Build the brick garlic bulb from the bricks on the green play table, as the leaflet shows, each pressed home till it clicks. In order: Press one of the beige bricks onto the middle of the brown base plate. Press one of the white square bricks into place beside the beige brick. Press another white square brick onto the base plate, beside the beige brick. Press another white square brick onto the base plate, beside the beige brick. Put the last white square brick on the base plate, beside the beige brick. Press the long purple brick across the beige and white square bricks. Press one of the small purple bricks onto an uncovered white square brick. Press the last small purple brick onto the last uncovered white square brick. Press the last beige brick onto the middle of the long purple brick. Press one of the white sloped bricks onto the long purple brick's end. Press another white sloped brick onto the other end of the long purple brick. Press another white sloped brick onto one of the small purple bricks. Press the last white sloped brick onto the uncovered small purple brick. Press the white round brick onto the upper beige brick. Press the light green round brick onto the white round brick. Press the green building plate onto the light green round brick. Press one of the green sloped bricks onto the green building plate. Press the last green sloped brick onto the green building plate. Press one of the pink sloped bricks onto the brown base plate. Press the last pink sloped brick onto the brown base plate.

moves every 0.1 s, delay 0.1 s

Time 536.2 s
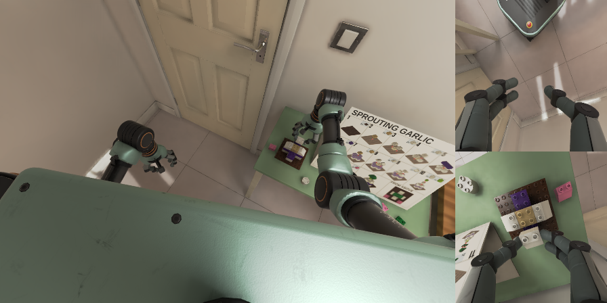C565 R585674349496600495432501573030t500479646i512521647m488530647e572611274 L438665314500600500414500448041t500530646i512471647m488472646e407618241

hold
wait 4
R499503498499500499500
R498507498498501498500
R498509499
R499509499
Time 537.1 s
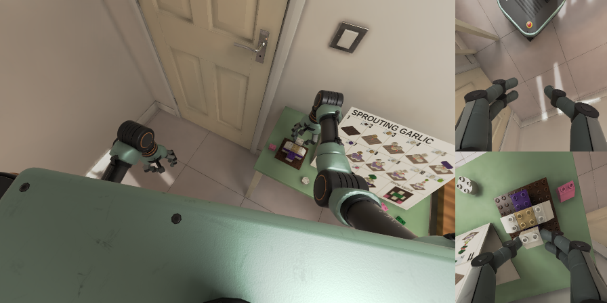C565 R585676349497600493433503574030t500479646i512521647m488530647e571611275 L438665314500600500414500448041t500530646i512471647m488472646e407618241

R500507498
R499504497
R499502497
R500501498
R500501499
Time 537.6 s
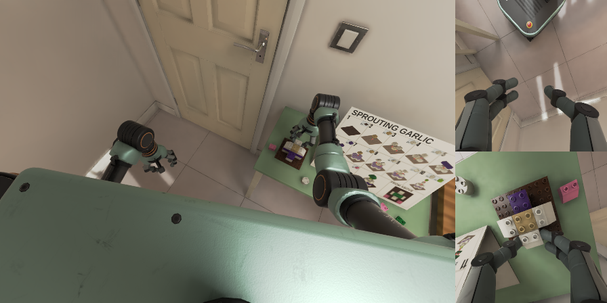C565 R584679349497600493433503574030t500479646i512521647m488530647e571611275 L438665314500600500414500448041t500530646i512471647m488472646e407618241

R500502499
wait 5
Rt500500499i500499500
Rt500499500i500499500
Rt500499500i500501500m500502500
Rt500498500i500502500m500503500
Rt500497500i500504500m500505500
Rt500492500i500506500
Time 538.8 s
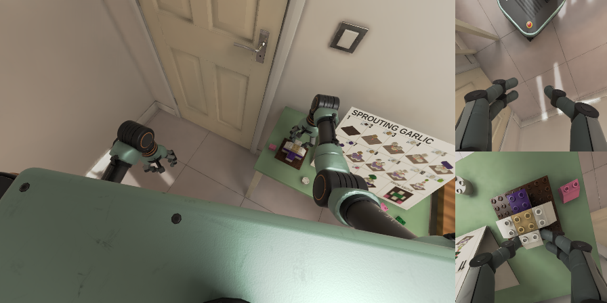C565 R584680349497600493433503574034t500476646i512523647m488532647e571611275 L438665314500600500414500448041t500530646i512471647m488472646e408618241

Rt500494500m500501500
Ri500503500m500497500
R501496500t500499500m500494500
R501491501t500500499m500494500
R502487500
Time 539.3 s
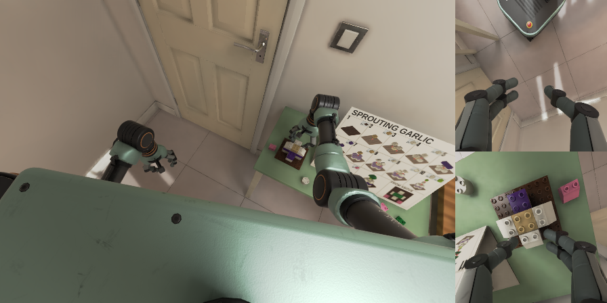C565 R584679349497600493433503574042t500470646i512528647m488531647e571611275 L438665314500600500414500448041t500530646i512471647m488472646e408618241

R504486498
R508489495
R514493492501499501500
R515497491
R511500492
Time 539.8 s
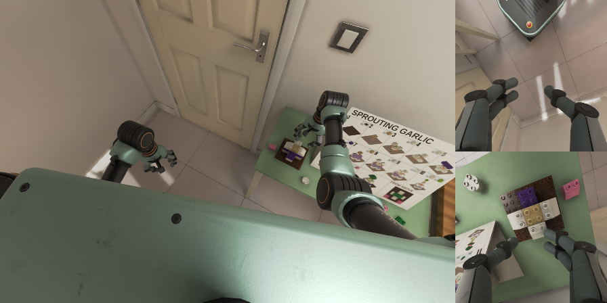C565 R589674347497600494432502573041t500470645i512528647m488528647e573612273 L438665314500600500414500448041t500530646i512471647m488472646e408618241

R506504495
R502507498
R500508499
R500509499
R501510498
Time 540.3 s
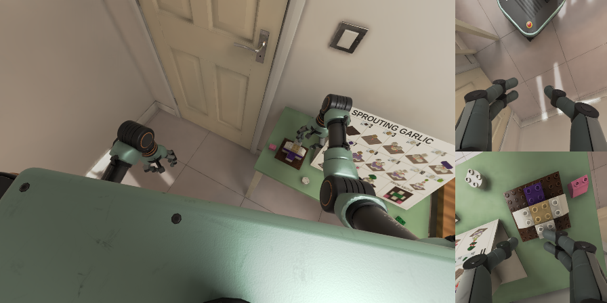C565 R591677346496600494432502573039t500470645i512526646m488528647e575612272 L438665314500600500414500448041t500530646i512471647m488472646e408618241

R501509498
Ri500505502
Ri500504502
R502505497i500505503
R502500497i500506503
R502498497i500506503
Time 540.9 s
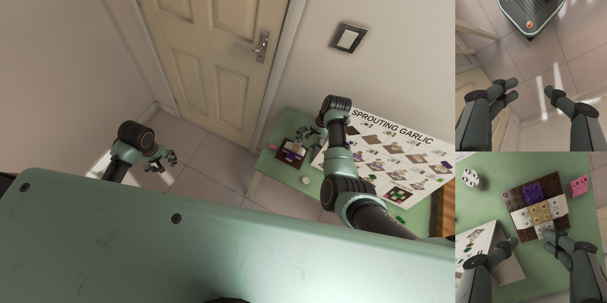C565 R591678347496600495432501573039t500470645i512526645m488528647e576612273 L438665314500600500414500448041t500530646i512471647m488472646e408618242

hold
Ri500505502
hold
hold
Ri500503501
